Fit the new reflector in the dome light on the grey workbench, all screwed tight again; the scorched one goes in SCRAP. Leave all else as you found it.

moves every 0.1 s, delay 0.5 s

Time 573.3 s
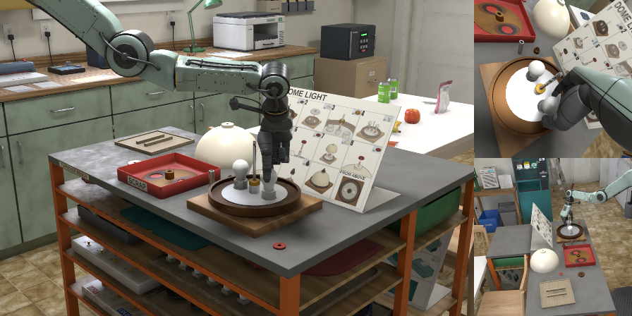C518 R520620590499597474504526596033t519520649i519592650m508552589r487548579e440539582

R500500500500514501500t501511498i502487498r500500496
R502500500500526500500m500500496
R502500500500531499500t501511499i501488498m500500496r500500497
R502500499500532499500t501512498m500500496r500500497
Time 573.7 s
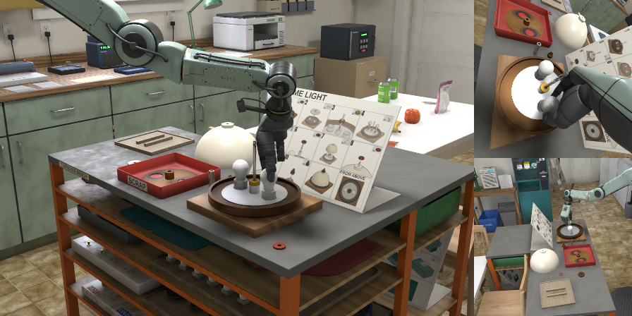C518 R520620590503597474489526596024t520526649i520586650m508552589r487548579e444535582

R502500499500531500500m500500496r500500497
R502500499500531500500m500500496r500501497
R502500498500532500500m500500496r500501497
R501500498500532499500
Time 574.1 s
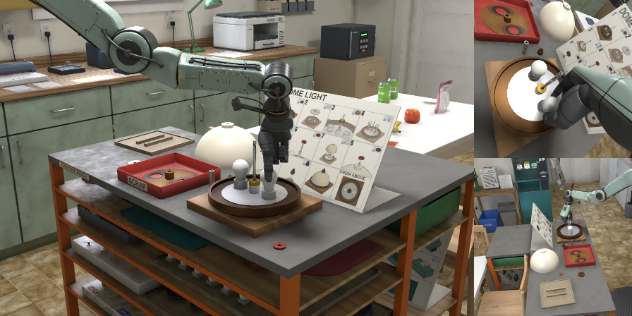C518 R520620591493597475526526593022t519527648i520584650m508553583r487548575e438542582

R501501498500531499500t502511498m500501497r500501497
R501501498500531500500
R501501498499531500500
R500501498499531500500t501511498r500502499
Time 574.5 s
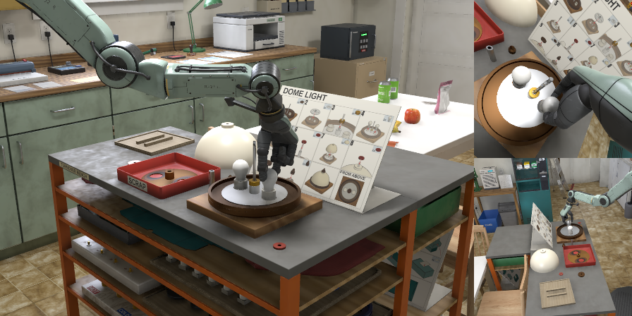C518 R520620590481597482567526569022t519528648i520584650m508553578r487549571e430549582

R500500498500532500500
R500501498500532500500
R499501498499531500500
R499500498499529500500t500508498i501491498
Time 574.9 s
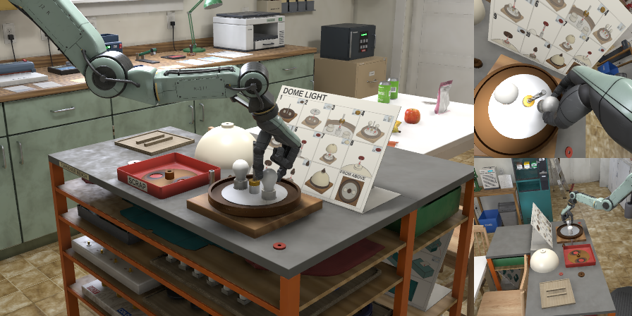C518 R521620590475597492592526530022t520528648i520584650m508554576r487550568e423555584

R499501499499519500500t500503500i500497500
R500501499500507500500t500499500i500501500
hold
R499500500t500499500i500501500
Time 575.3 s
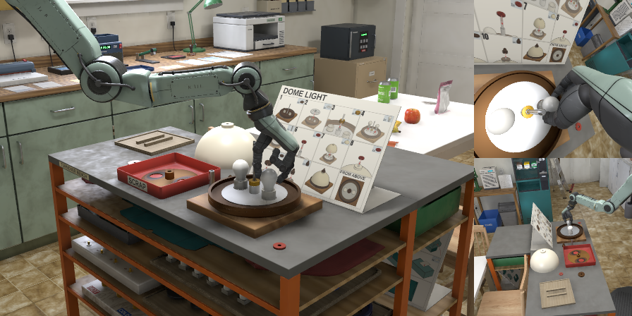C518 R521620590474597504596526488022t520528648i520584650m508554576r487552568e420557587

R500500500499500500500t500499500i500501500
Rt500497500i500503500
Rt500493500i500507500m500499504r500498503
Rt500493500m500499508r500499506
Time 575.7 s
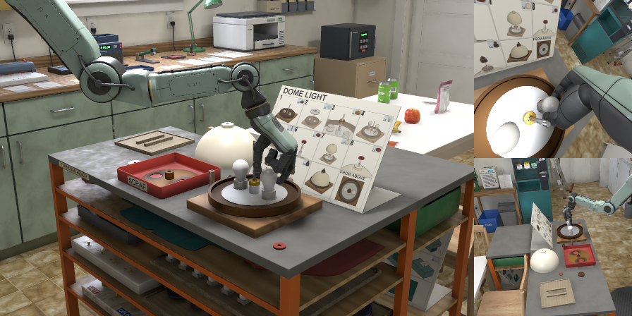C518 R521620589475596508592526472025t520526649i520586650m508554576r487552568e420557588

Rt500496500m500498509r500499506
Rm500500507r500499507
R500500501500498500500m500500506r500499506
R500499502500486500500r500498505
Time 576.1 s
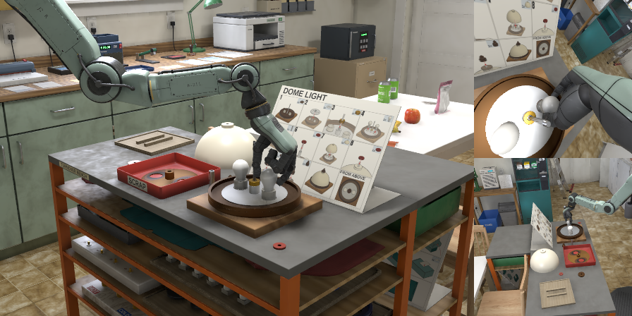C518 R521620589475597507592526471029t520523649i520589650m508553577r487551568e420557588

R500499502501474500500t500499500i500501500
R500499502501469500500t500498500i500502500
R500500502500468500500
R500500501500468500500m500500501
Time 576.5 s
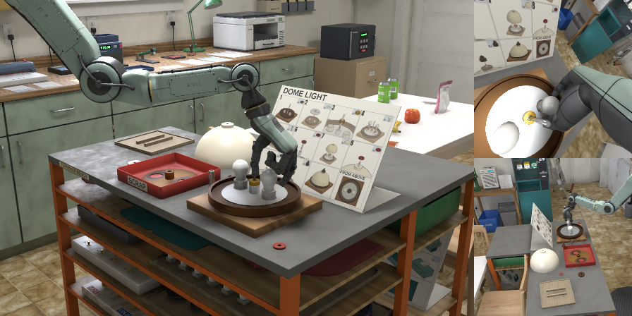C518 R521620590475597507593526473034t520519649i520593650m508552587r487549577e420557588

R499500502501468500500
R499500502501468500500
R499500501500469500500
R499499501500469500500
